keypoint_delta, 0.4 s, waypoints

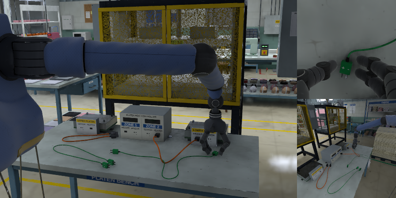R 321 671 1551, 2 100 4, -89 0 45, 38, tips 0 -31 176, 15 30 178, -15 29 178. Base. Camera 700, -1 24 97, 100 3 0

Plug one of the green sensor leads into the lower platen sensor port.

R500509500504499498495499502t500500500i500500500m500500500 B500500500
